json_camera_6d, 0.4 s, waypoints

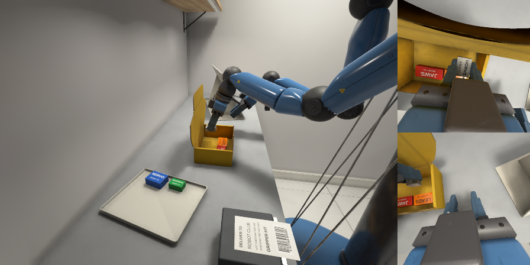R 171 -94 940, -66 62 43, 18 -43 89, 34. L 54 -29 834, -33 83 45, 17 -42 89, 32. Base. Camera 423, 0 -90 -44
{"right": {"position": [0.171, -0.094, 0.940], "rotation": [-0.733, -0.657, -0.173, 0.177, -0.430, 0.885], "gripper": 0.034}, "left": {"position": [0.054, -0.029, 0.834], "rotation": [-0.927, -0.375, -0.001, 0.170, -0.422, 0.891], "gripper": 0.032}, "base": [0.000, 0.000, 0.000]}

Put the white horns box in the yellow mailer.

{"right": {"position": [0.170, -0.094, 0.939], "rotation": [-0.734, -0.657, -0.173, 0.177, -0.430, 0.885], "gripper": 0.034}, "left": {"position": [0.053, 0.020, 0.860], "rotation": [-0.925, -0.381, 0.002, 0.179, -0.430, 0.885], "gripper": 0.022}, "base": [0.000, 0.000, 0.000]}
